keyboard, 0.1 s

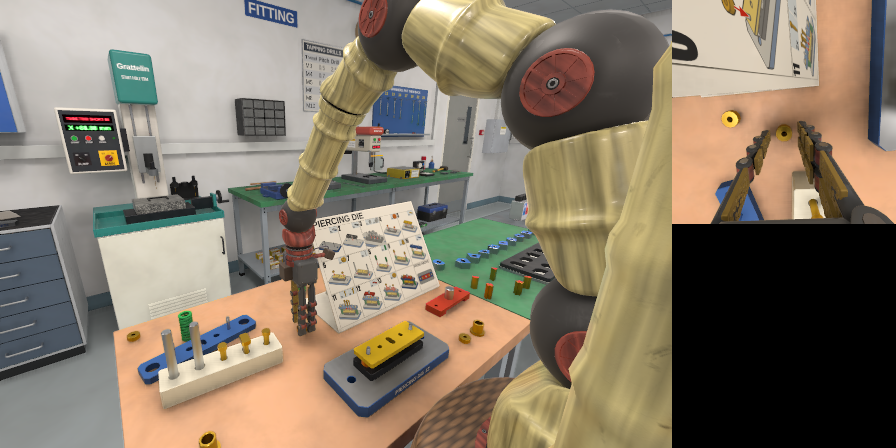R -84 460 661, 0 100 0, 55 0 -84, 44. Base. Camera 496, 0 29 96, 100 -1 0

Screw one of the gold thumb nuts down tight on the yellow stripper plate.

> f3 w1
